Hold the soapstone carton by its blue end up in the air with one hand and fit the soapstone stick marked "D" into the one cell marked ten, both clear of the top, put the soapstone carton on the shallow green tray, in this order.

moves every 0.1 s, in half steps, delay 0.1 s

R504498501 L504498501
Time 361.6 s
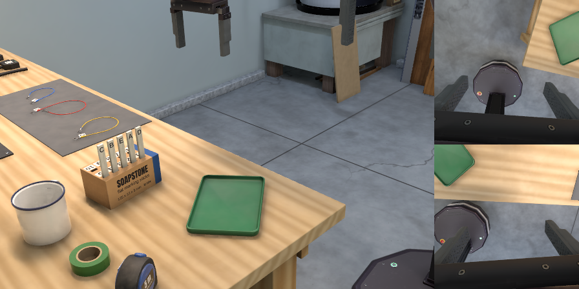C528 R490577502500600500423500564110e535486559 L556553414500600500423500564110e637464430

R499506496497500503500 L500504508500496502500
R489518488490500508500 L494512518501490506500
R475536479483502516500 L487520532504482509500
R465550471476502522500 L479528546507474513500
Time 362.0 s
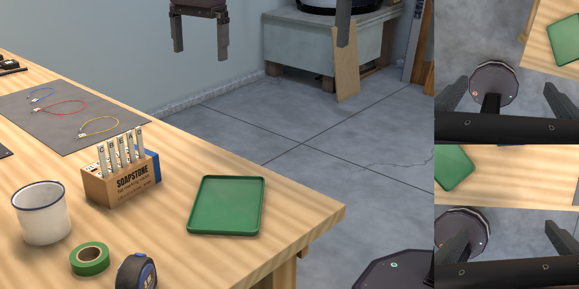C528 R487581499494600493423500564110e534491562 L554556418496600501418496558110e637465428

R460556466473502525500 L475534553507470515500
R459556464471502525500 L475534555507470515500
R459556464471502525500 L475534553507470515500
R459556462469502527500 L475534553507470515500
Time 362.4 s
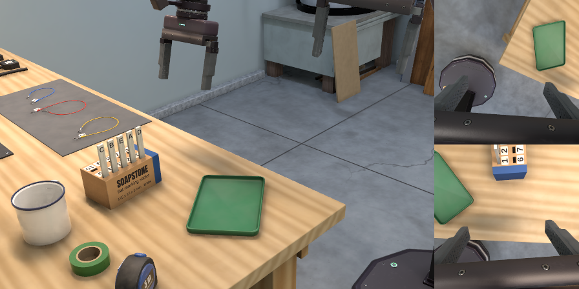C528 R478594492477593473424500565110e533505570 L548564429485599505408484537110e635469422

R459556464469502527500 L475534553507468515500
R461554464471502527500 L477534552507468515500
R464548469475502524500 L477530546505474515500
R468540476478502519500 L482526539505478511500
